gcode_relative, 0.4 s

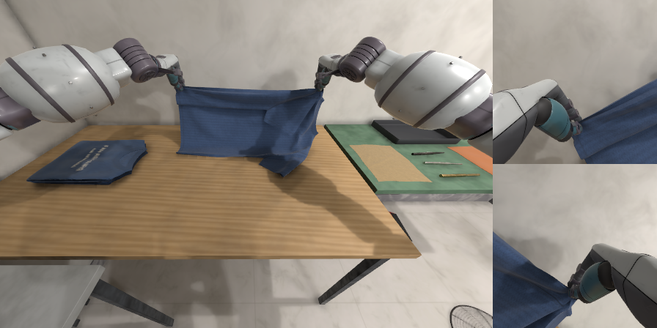R 1016 -315 279, 57 -10 -82, 82 7 56, 0, tips 20 47 154, 31 62 155, 6 61 155. L 1017 284 279, 57 0 -82, -82 0 -57, 0, tips 23 -46 153, 30 -64 155, 6 -60 153. Base. Head 0 40. Camera 260 0 472, 76 0 -64, 0 -100 0

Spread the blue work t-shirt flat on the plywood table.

T1 G91 G1 X14.2 Y0.0 Z-9.6
T2 G91 G1 X14.6 Y0.1 Z-9.9
